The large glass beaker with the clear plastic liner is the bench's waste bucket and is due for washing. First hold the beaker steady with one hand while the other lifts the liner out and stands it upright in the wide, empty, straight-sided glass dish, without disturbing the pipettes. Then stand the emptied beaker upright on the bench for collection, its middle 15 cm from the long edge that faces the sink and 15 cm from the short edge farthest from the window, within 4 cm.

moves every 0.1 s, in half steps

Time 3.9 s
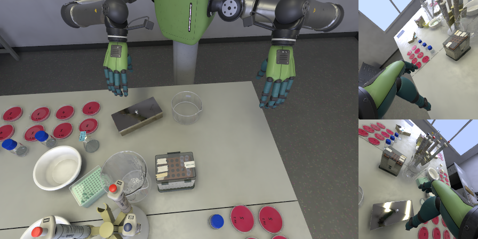C559 R454628370500600500493500400096t515488623i521606624m504606625r487607622l472604602e392610443 L566612350500600500507500600096t515512623i521394624m504394625r487393622l472396602e635595419

hold
Rt500499499i500502499
Rt500492497i500509496m500505498r500503499
Rt499485492i500515491m500514492r500509495l499505497
Rt501480487i500521485m500516489r500515490l499511492
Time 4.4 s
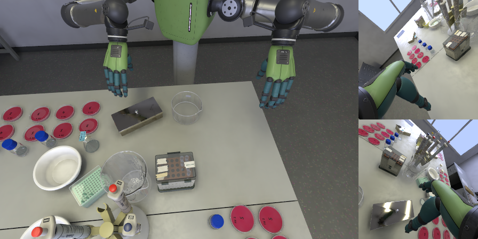C559 R454628370500600500493500400096t515480620i521613621m504612622r487610620l472606602e392610443 L566612350500600500507500600096t515512623i521394624m504394625r487393622l472396602e635595419

Rt501484488i500515488m500515488r500516488l498517485
Rt500491492i500510491l499513488
Rm500507494r500508493
Rt500498497r500506495l499504495
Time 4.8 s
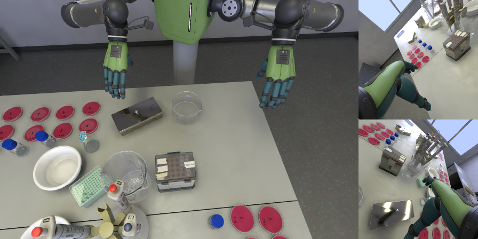C559 R454628370500600500493500400096t515465608i521628608m504627611r487626609l470621588e392610443 L566612350500600500507500600096t515512623i521394624m504394625r487393622l472396602e635595419

Rt500499498i500501499m500503498l499503496 Lr500501500
R499502496498502498500 L498500500498504500500t500494501i500506501m500506500r500506500l500504502
R495506489495504491500 L494502497492508501500t500489501i500511501m500512500r500512500l500509504
R493514479492508485500 L489502492486514500500t500488501i500512501m500512500r500512500
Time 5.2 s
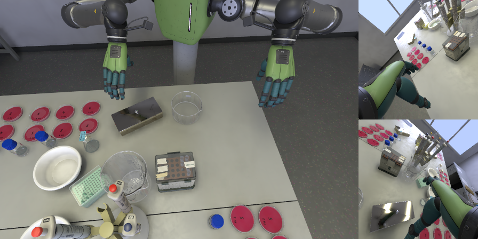C559 R454628369503600498491499400096t515464606i521630607m504630608r487631604l470623586e392611444 L566612349500600498510502599090t515506624i521401626m504400625r487400622l472400605e635599418

R490518470489512480500 L483504490482520500500t500487500i500512500m500512500r500512500
R487522464485516476500 L476504487478526501500t500488500i500511500m500512500r500512500l501505503
R485526460484516472500 L470506484476528501500t500488500i500510500m500512500r500512500l501510503
R486526458484516472500 L463508479476530499500t500488500i500511500m500512500r500512500l500515502
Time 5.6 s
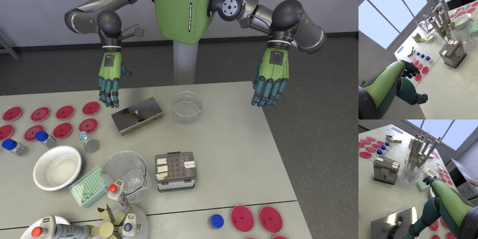C559 R452633361519597488480492402096t515464606i521630607m504630608r487631604l470623586e390620447 L561613346498598482528518594059t515490624i521416626m504416625r488416622l473409608e631617413

R485526460484518472500 L453508473478530499500t500489500i500511500m500512500r500512500l500515501
R487528460482518471500 L446510466478532499500t500491500i500505500m500505500r500505500l500511500
R486528458482518471500 L440510464478534499500t500498500i500505500m500505500r500504500
R486528458484516472500 L433510458480534499500t500498500r500502500e476516468
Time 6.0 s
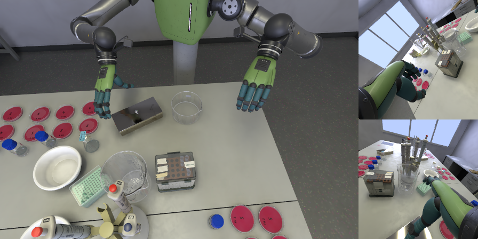C559 R450638352537589472465486407096t515464606i521630607m504630608r487631604l470623586e390630450 L550615339493594467549532581038t515479625i521426626m504426625r488426622l473425609e630619411

R488528458484516470500 L426512453482534498500t500498499i500504499
R488530458482518469500 L416512448482534498500t501489498i500507499m500503499
R489528460482518471500 L410514447482534496500t500498500i500502500m500501500
R489530460482518471500e519546509 L406514449485534494500t500502500i500498500m500499500
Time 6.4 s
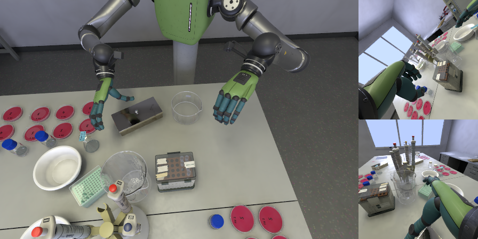C559 R448644342551575457450484415096t515464606i521630607m504630608r487631604l470623586e394641453 L532617328486590458569539561027t516473623i521432625m504430625r488428622l473426609e617630399

R488528458484518472500e523546507 L404514448485534492500t499505501
R490530458484518472500e534552505 L402514450483534490500i500498500m500499500
R489530460484518472500 L399514454483532490500
R491530460482516471500 L397512457484530488500
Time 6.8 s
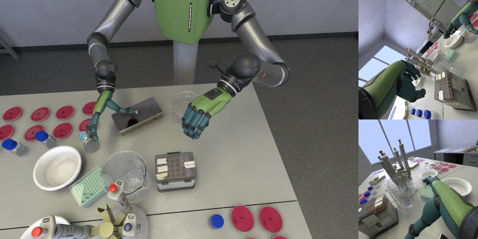C559 R446649333558557442437487424096t515464606i521630607m504630608r487631604l470623586e400652454 L511620317481586453584539537035t515478624i521429625m504428625r488428622l473426609e598635386

R490528458482518471500 L397512459482530485500
R490530458484518472500 L396512461482528483500
R492530458484518472500 L396512465484526482500
R493530461484516472500 L393512467485524480500
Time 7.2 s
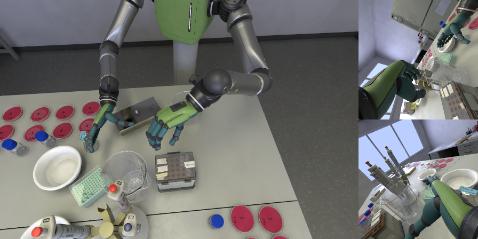C559 R444654323560536428425493434096t515464606i521630607m504630608r487631604l470623586e412662453 L488622308481583447594531514035t515478624i521429625m504428625r488428622l473426609e577633377

R495526463483516473500 L393512469483522477500
R494520471487514480500 L393512471481522477500
R497516479492510485500 L393512473483522477500
R498510488495506491500 L397512474485522478500
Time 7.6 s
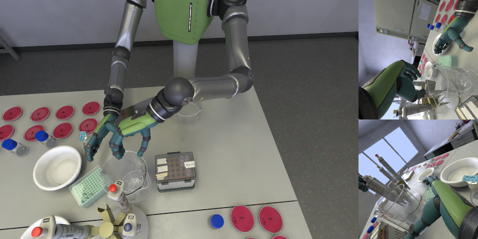C559 R442658316557519420419499441096t515464606i521630607m504630608r487631604l470623586e426668451 L465625301485579440599515494035t515478624i521429625m504428625r488428622l473426609e555626372

L405510475485520480500
L424508479486516484500
L446506484489512488500
L469504490495506493500
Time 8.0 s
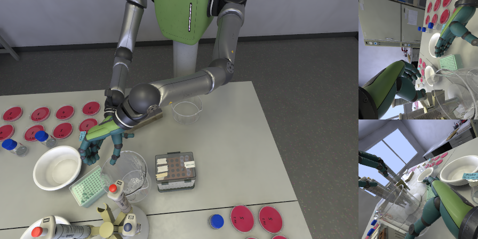C559 R442659316557517419418500442096t515464606i521630607m504630608r487631604l470623586e428669451 L447626297486574435598501480035t515478624i521429625m504428625r488428622l473426609e536617373

hold
L500502498
hold
L500500500
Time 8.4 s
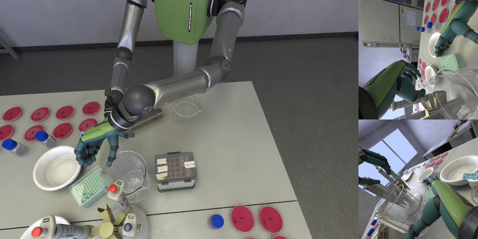C559 R442659316557517419418500442096t515464606i521630607m504630608r487631604l470623586e428669451 L446626296486574434598500480035t515478624i521429625m504428625r488428622l473426609e534616374

R505500493
R515502482
R527504467e522484471
R534506456e526472461
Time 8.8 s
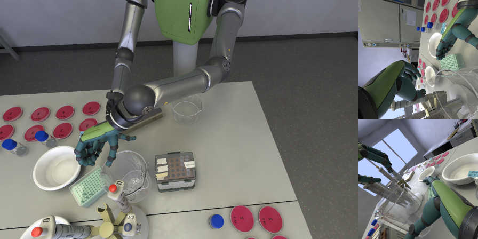C559 R445659312557517420418500442096t515464606i521630607m504630608r487631604l470623586e430667447 L446626296486574434598500480035t515478624i521429625m504428625r488428622l473426609e534616374

R537506453e528466455
R535506454e532466458
R532508458e532466460
R527508463e531466466
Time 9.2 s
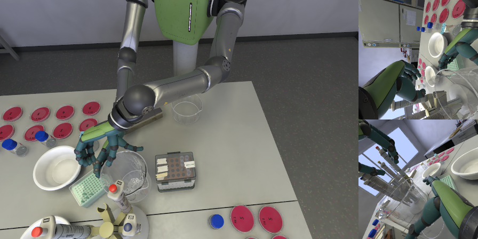C559 R453661302557517420418500442096t515464606i521630607m504630608r487631604l470623586e437660438 L446626296486574434598500480035t515478624i521429625m504428625r488428622l473426609e534616374

R522506469e528470470
R520504474e524472475
R512504484
R505502493
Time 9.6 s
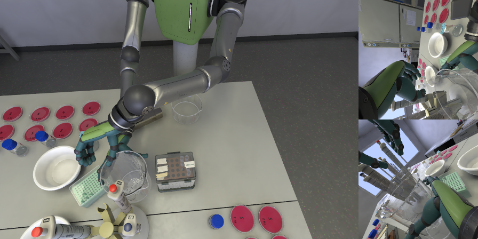C559 R457662296557517419418499442096t515464606i521630607m504630608r487631604l470623586e442654433 L446626296486574434598500480035t515478624i521429625m504428625r488428622l473426609e534616374

hold
Rt500501501i500499501m500499501l500500499
Rt500506506i500494506m500493506r500494505l502494507
Rt500512510i500488510m500488510r500488510l502489511
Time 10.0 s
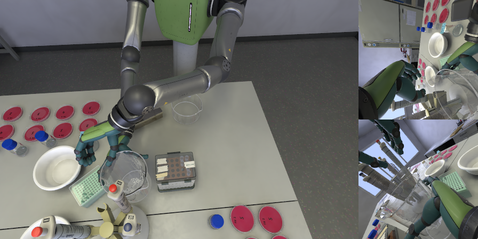C559 R457662296557517419418500442096t515465608i521628609m504628610r487629606l471620589e443654433 L446626296486574434598500480035t515478624i521429625m504428625r488428622l473426609e534616374

Rt500511509i500487510m500487510r500488509l501490509
Rt500509506i500490507m500488508r500488509l500495504
Rt500500501i500497501m500499500r500495504
Rt500497497i500497501r500496503
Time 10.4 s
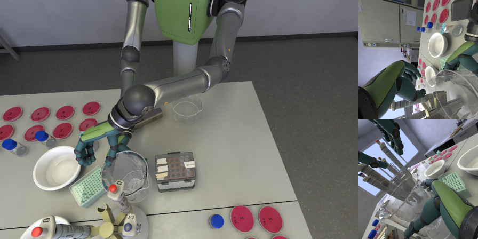C559 R457662296556517419418500443096t515475616i521617618m504617620r487615617l472611598e442654433 L446626296486574434598500480035t515478624i521429625m504428625r488428622l473426609e534616374

Rt500497497m500501498
Rt500501499i500495502m500497501r500496502l500498502
Rt500502501r500498501
Rt500502501i500496502m500497502l500497502
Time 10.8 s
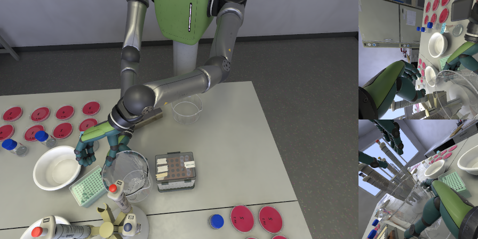C559 R457662296557517419418500443096t515474615i521615618m504616619r487613619l472610599e442654433 L446626296486574434598500480035t515478624i521429625m504428625r488428622l473426609e534616374

Rt500502501i499496502m500498501r500499500l500497502
Rm500498501
Rt500502501i500496502m500498501
Rt500502501i500496502l500499501
Rm500498501
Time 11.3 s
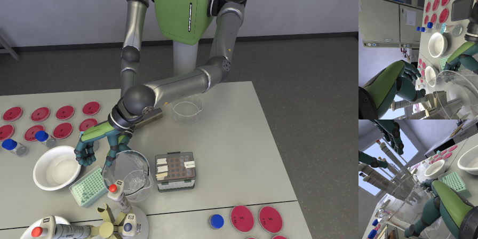C559 R457662296557517419418500443096t515476616i521613619m504614621r488612619l472607601e443654433 L446626296486574434598500480035t515478624i521429625m504428625r488428622l473426609e534616374

Rt500502501i500495502m500498501l500498501 L500512500
L502532498
Rm500498501 L503548496
L503554494t500499500r500501500
